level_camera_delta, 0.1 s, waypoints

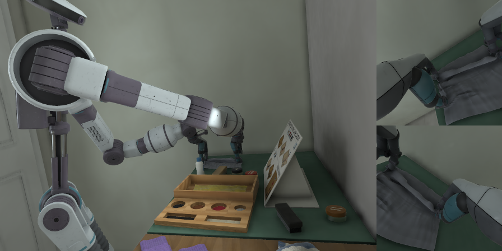R 235 449 1443, 2 100 -1, 28 0 96, 0, tips 20 47 153, 26 65 155, 9 56 79. L 40 442 1503, 5 100 -2, -32 0 -95, 46, tips 21 -12 153, 21 -103 155, 9 -55 92. Base. Camera 475, -2 15 99, 99 13 0

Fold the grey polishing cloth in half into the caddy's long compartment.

R499502500500501501500t503512496i502484494m500500500 L500497500500499500500t500498500i500501500m500500500 B500500501
